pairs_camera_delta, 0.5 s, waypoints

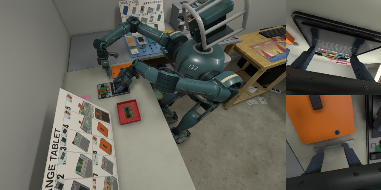R -252 -172 938, 1 61 79, 26 76 -59, 48. L -178 -60 861, -72 56 41, 26 76 -59, 86. Base. Camera 1516, -1 -61 -79

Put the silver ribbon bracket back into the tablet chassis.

R: position x=+0 y=+7 z=+10 rotation rx=+0.2 ry=+0.1 rz=-0.7 | L: position x=+1 y=+5 z=+6 rotation rx=-0.2 ry=+0.9 rz=-0.7 | base forward=+0 left=+0 turn_left=+0.0
